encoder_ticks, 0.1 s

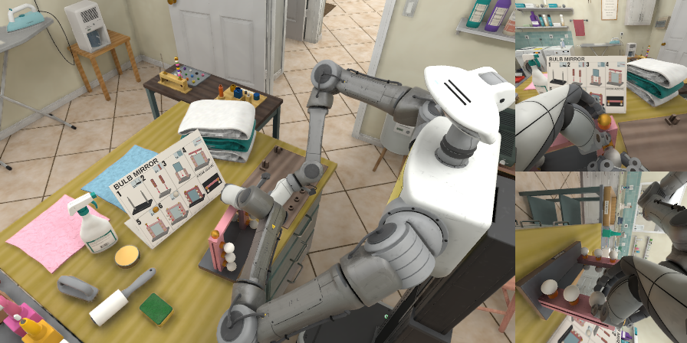R joints 82 37 -124 118 -30 -52 59, 532 39 180, 81 10 -57, -12 99 0, 23, tips 15 30 133, 27 69 135, 7 70 135, -11 46 60. L joints 38 44 -59 125 17 -67 101, 586 50 210, 7 -54 -84, -99 -13 0, 24, tips 15 -31 134, 27 -71 136, 8 -71 136, -12 -47 59. Torso joints 892. Base. Camera 157 669 1120, 35 -60 -72, -87 -50 -1
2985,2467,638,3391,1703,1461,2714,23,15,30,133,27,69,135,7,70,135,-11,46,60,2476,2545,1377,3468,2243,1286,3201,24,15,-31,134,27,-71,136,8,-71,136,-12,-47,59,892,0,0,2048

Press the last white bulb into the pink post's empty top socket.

2985,2468,637,3393,1704,1464,2713,10,15,29,133,27,69,136,8,70,135,-11,47,60,2474,2546,1379,3466,2243,1291,3201,11,15,-32,134,28,-71,136,7,-71,136,-12,-47,60,892,0,0,2048
